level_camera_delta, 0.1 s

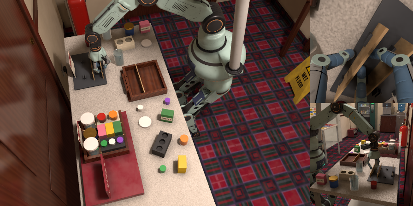R -311 1229 1060, 0 100 0, -97 0 -24, 30, tips 0 -23 147, 20 12 147, -20 12 146. Base. Camera 1260, 0 83 55, 100 0 0

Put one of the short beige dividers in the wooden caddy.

R500500500500500500494t500506500i495497500m503498501 B500500500
